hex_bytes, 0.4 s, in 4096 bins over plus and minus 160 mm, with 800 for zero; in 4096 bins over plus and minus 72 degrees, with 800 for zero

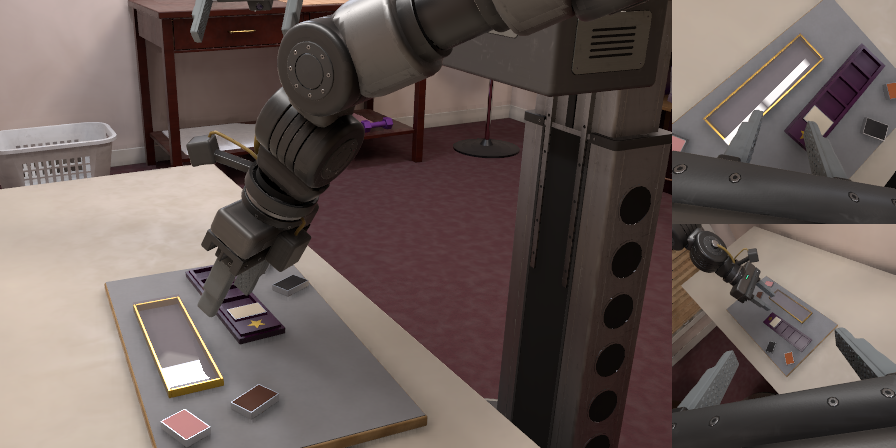R -119 122 986, -11 63 -77, -98 5 19, 110. L -109 349 694, -42 87 25, 52 0 85, 48. Camera 427, 0 37 93, 100 -1 0

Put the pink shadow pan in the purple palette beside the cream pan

8008008008008008000007475277699A57FE4FE909
